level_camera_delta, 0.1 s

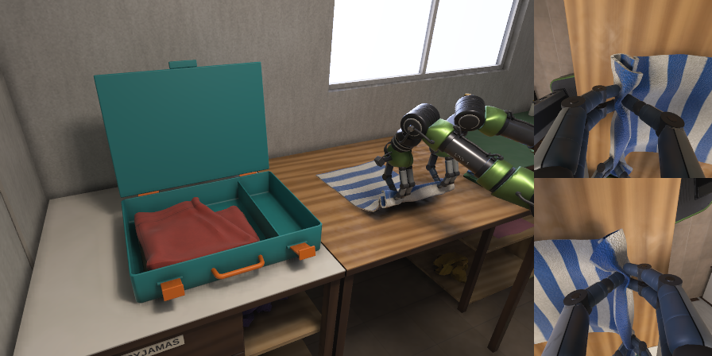R 534 527 974, 5 99 -14, 39 -15 -91, 0, tips 0 -6 143, 12 9 145, -12 9 145. L 378 527 910, 6 99 -14, -39 15 91, 1, tips 0 7 141, 12 -12 146, -12 -11 146. Base. Camera 620, 0 46 89, 100 1 0

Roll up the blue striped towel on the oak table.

R510515476482500492500t500518490i500486493m500486494 L510515476482500492499t500485492i500517492m500515493 B500500500
